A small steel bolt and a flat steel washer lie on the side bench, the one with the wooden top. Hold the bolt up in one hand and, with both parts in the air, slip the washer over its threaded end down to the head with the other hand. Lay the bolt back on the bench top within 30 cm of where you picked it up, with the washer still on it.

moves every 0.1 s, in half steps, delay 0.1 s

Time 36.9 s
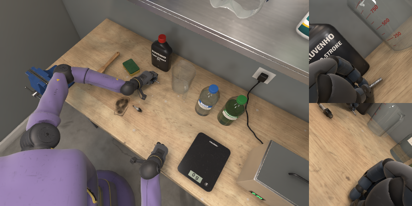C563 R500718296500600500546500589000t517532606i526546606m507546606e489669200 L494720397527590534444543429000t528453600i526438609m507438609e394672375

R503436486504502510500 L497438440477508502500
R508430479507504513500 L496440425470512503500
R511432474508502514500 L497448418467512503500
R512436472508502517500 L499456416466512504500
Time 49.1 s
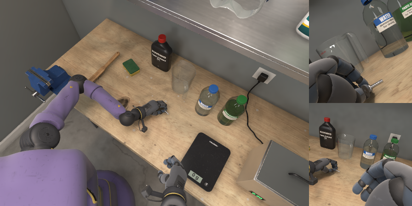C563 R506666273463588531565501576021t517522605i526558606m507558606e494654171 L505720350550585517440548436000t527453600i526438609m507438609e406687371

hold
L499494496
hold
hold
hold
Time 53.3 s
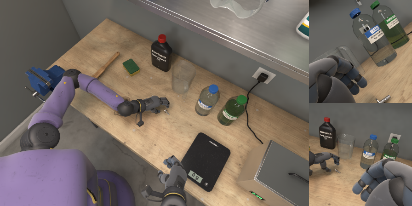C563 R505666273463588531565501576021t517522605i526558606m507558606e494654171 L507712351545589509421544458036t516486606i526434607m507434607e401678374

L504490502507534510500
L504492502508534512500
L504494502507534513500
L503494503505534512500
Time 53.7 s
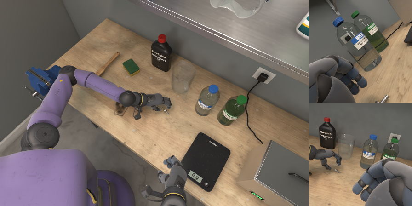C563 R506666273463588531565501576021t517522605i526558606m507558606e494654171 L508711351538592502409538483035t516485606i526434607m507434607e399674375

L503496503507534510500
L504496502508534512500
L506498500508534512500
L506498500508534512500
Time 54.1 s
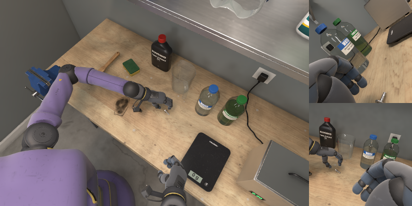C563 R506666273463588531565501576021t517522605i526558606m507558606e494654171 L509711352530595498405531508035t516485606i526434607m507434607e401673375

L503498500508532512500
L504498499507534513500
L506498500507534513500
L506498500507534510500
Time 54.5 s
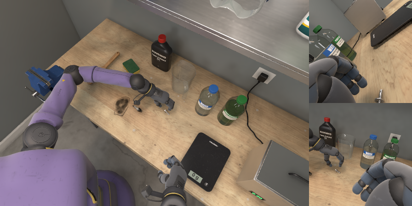C563 R506666273463588531565501576021t517522605i526558606m507558606e494654171 L510712353520598496408521534035t516485606i526434607m507434607e407674374

L503500500507534510500
L503500500508534512500
L504498499508534512500e550502486
L506498500508534512500
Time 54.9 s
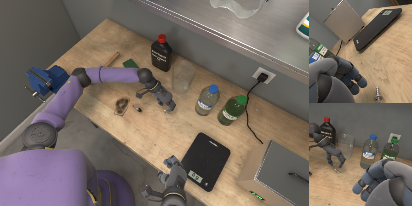C563 R506666273463588531565501576021t517522605i526558606m507558606e494654171 L511712353511599496419511557035t516485606i526434607m507434607e416675372

L506498500508534512500
L504498499507532513500
L504494499505530512500
L504492499504524507500
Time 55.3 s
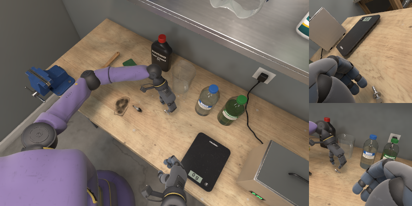C563 R506666273463588531565501576021t517522605i526558606m507558606e494654171 L513712354502600499435502576035t516485606i526434607m507434607e426676368

L501494499504514504500
hold
hold
L495504494500496500500i500501500m500501500
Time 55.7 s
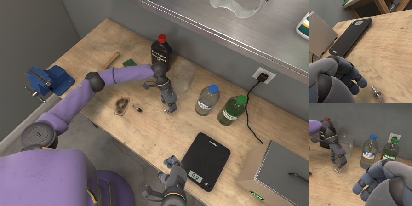C563 R505666273463588531565501576021t517522605i526558606m507558606e494654171 L513712354500600500440500580035t516485606i526434607m507434607e429675366

L492512488500494500500t501494499i500505499m500503499
L491518487501494499500t500496500i500504500m500504500
L489522485500492500500t501492499i500506498m500504499
L492520488t500501500i500501500m500501500
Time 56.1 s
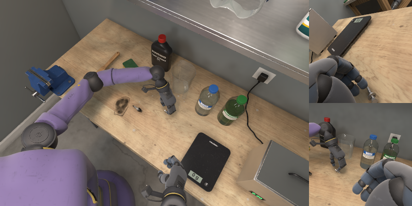C563 R505666273463588531565501576021t517522605i526558606m507558606e494654171 L512716352500600500436499577027t517481605i526438607m507438607e426677367

L496514493500496500500t500501500
L497508494
L497506497
L497502497
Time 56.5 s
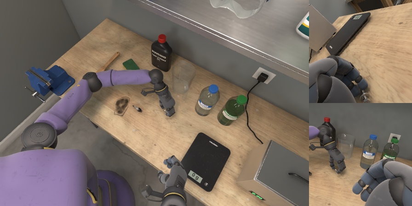C563 R506666273463588531565501576021t517522605i526558606m507558606e494654171 L511719351499600500435499576027t517481605i526438607m507438607e425678368

hold
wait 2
Lt500496500i500505500m500505500
hold
Lt500496500i500505500m500505500
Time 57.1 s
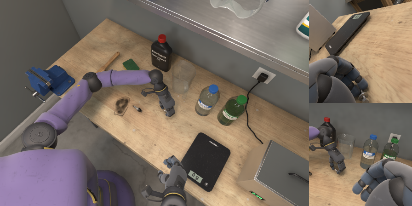C563 R505666273463588531565501576021t517522605i526558606m507558606e494654171 L511719351499600500435499576024t517480605i526440607m507440607e425678368

Lt500496500i500505500m500505500
Li500505500m500505500
Lt500497500i500505500m500505500
Lt500497500i500505500m500505500
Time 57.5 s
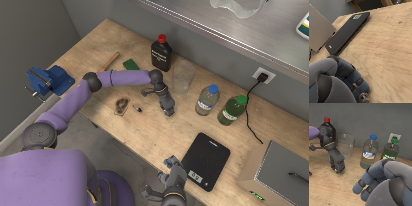C563 R506666273463588531565501576021t517522605i526558606m507558606e494654171 L511719351499600500435499576013t517476605i526447607m507447607e425678368

Lt500496500i500505500m500505500
Lt500496500i500505500m500505500
Lt500496500i500505500m500505500
Lt499496500i500504500m500504500
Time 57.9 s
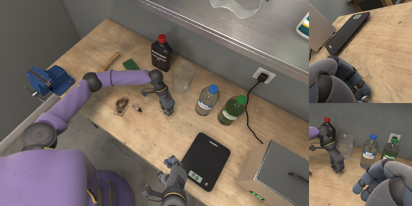C563 R506666273463588531565501576021t517522605i526558606m507558606e494654171 L511719351499600500435500576004t517472606i526452607m507452607e425678368

Lt500498499i500501499m500501499
Lt500494498i500503498m500501499
Lt501493497i500504497m500502498
Lt501492498i500505498m500503499
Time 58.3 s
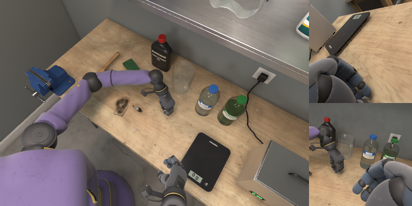C563 R506666273463588531565501576021t517522605i526558606m507558606e494654171 L511719351499600500435499576002t517471605i526453607m507453607e425678368

Li500505498
hold
hold
hold
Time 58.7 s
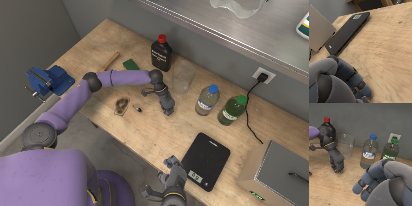C563 R506666273463588531565501576021t517522605i526558606m507558606e494654171 L511719351499600500435500576001t517471605i526454607m507454607e425678368

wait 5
Lt500497499i500503499m500501499
Lt500501500i500501500m500501500
Lt500502500i500498500m500498500
Lt500504500i500495500m500495500
Lt500510500i500486500m500486500
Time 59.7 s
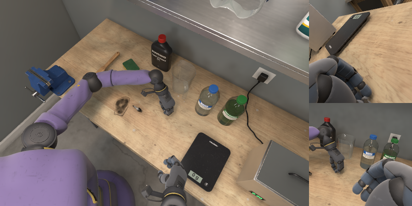C563 R506666273463588531565501576021t517522605i526558606m507558606e494654171 L511719351499600500435500576004t517473606i526452607m507452607e425678368

Lt500519500i500478500m500481500
Lt500514500m500484500
Lm500489500
hold
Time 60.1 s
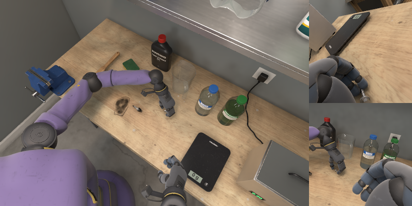C563 R506666273463588531565501576021t517522605i526558606m507558606e494654171 L511719351499600500435499576039t517488606i526433607m507433607e425678368

hold
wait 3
L499494499
L499488499
L497480497
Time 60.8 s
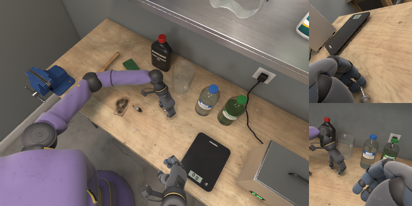C563 R506666273463588531565501576021t517522605i526558606m507558606e494654171 L511719351499600500435499576044t517489606i526430607m507430607e425678368

L490464498500498497500
L479440503497496494500
L472432505492492491500
L472448505486486485500
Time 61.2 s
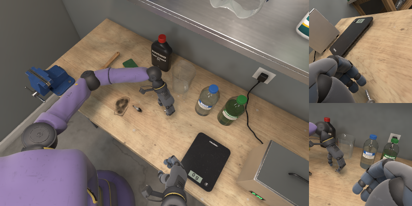C563 R505666273463588531565501576021t517522605i526558606m507558606e494654171 L508708352503600498432504573044t517489606i526430607m507430607e420675370

L473466503484484480500
L476474503482482478500
L476476503482482478500
L476476503484482480500
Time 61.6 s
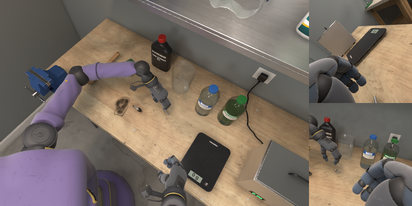C563 R505666273463588531565501576021t517522605i526558606m507558606e494654171 L504703352518598488426521563044t517489606i526430607m507430607e406672374

L476478503484482480500
L477478502481482479500
L479478503482484481500
L481478504488488484500
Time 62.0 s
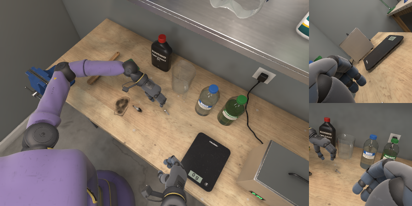C563 R505666273463588531565501576021t517522605i526558606m507558606e494654171 L499698353535591479423540549044t517489606i526430607m507430607e393667376

L487484501493492490500
L493492498496496496500
hold
hold
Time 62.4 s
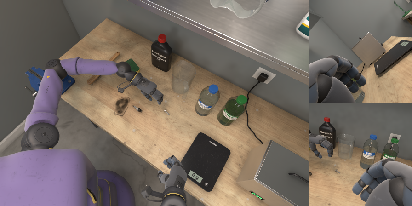C563 R506666273463588531565501576021t517522605i526558606m507558606e494654171 L498696354542588477423548542044t517489606i526430607m507430607e389665375

L497496497
hold
hold
L497496497
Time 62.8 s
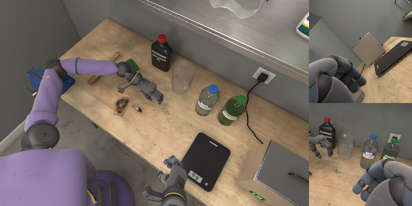C563 R505666273463588531565501576021t517522605i526558606m507558606e494654171 L498696354542588477423548542044t517489606i526430607m507430607e389665375

hold
hold
L497496497
hold
